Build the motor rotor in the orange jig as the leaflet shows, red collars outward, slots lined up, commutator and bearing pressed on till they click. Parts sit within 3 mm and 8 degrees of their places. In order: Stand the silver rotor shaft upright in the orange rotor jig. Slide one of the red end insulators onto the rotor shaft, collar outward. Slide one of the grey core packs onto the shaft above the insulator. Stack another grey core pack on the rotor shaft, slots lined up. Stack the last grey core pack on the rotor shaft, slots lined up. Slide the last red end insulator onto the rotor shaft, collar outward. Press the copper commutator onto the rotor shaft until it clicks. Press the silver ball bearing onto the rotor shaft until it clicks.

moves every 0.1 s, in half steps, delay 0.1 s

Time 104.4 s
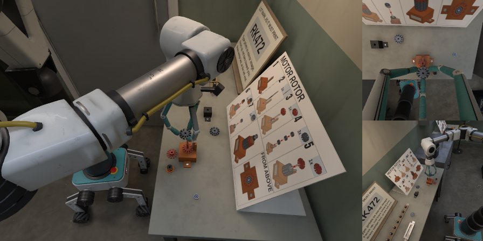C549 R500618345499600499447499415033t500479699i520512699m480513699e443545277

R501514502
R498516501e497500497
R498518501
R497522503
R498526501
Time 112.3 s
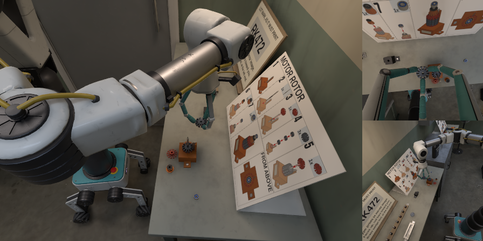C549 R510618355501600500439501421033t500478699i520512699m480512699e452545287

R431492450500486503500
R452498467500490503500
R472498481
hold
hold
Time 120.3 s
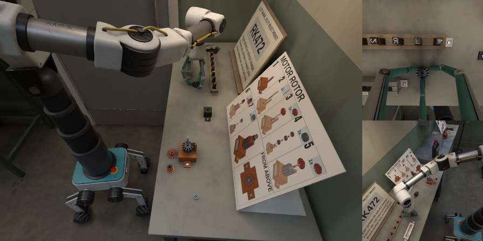C549 R511647441500600500447500415038t500476700i524514700m478513700e469560363

Rt500500499i495497500m500499500
Rt500502499i497498499m503498499
Rt500507498i492495497m508495497
Rt500512497i488493496m514492496
Rt500513496i486492495m515491495
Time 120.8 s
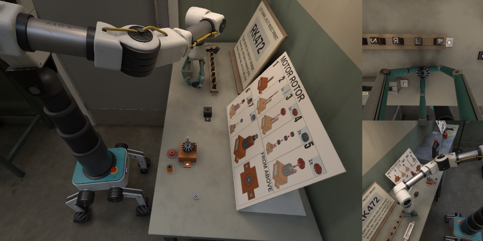C549 R511647441500600500447500415034t500478699i521512699m479512699e469560363

Rt500512497
Ri487491496
Rt500511497
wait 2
R498488501
R498472501
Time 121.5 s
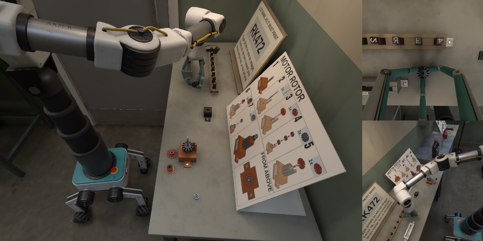C549 R511647441500600500447500415033t500479699i520512699m480512699e469560363

R497440500
R495412491
R491404461
R486414426
R481434394
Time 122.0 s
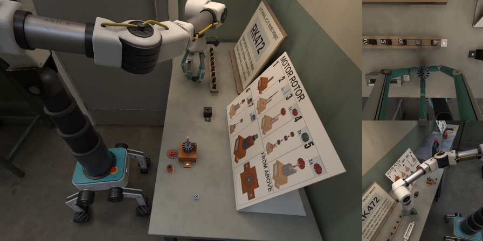C549 R511637440501600501447501415033t500479699i520512699m480512699e471555359

R478450374
R474462364
R473468359m513490496
R475470358
R475470361
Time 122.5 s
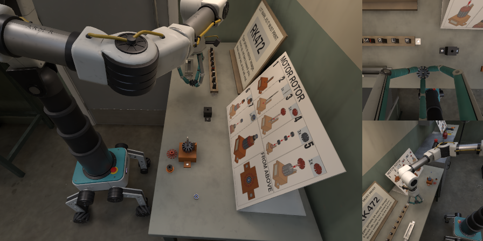C549 R507627416501600501447501415033t500479699i520512699m480512699e472552333

R475470361
R475470361
R475470361498502501500
R475470361
R475470361
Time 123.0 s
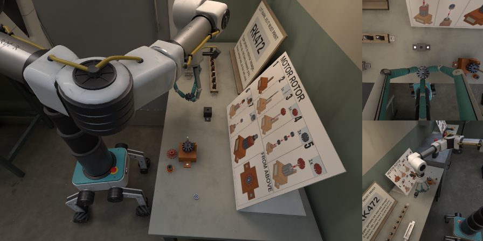C549 R503621389501600501447501415033t500479699i520512699m480512699e465548307

R476472360
R476476360
R476482362
R477490377
R478496394
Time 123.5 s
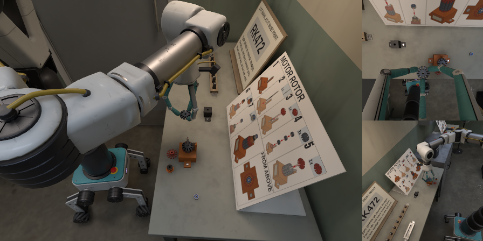C549 R499617361501600501446501416033t500479699i520512699m480512699e451545285

R484498423
R490500449498500501500
R493498472
R496498485
hold
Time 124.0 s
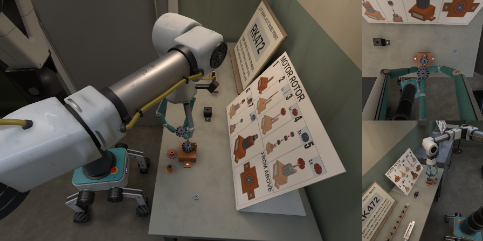C549 R496617346500600501446501416033t500479699i520512699m480512699e442543275

hold
R498498501
hold
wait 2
R510502502
R520508502
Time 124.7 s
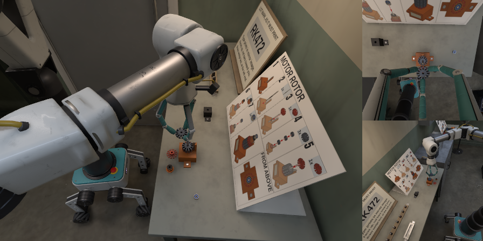C549 R496617345500600500446500416033t500479699i520512699m480512699e441543275

R527512501500498500500
R525514503
R515514503
R507514502
R500516503
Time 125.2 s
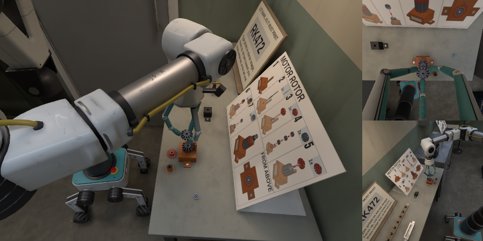C549 R500619345500600500447500415033t500479699i520512699m480512699e443544277

R498516501
R497518503
R497520503
R497526503
R497532503
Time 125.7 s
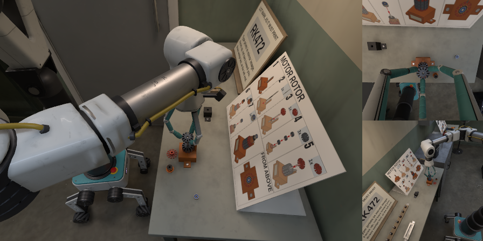C549 R501623345500600500447500415033t500479699i520512699m480512699e443545277

R498532501
R498530501
R498526501i487492496m514489495
R497524503
R497520503
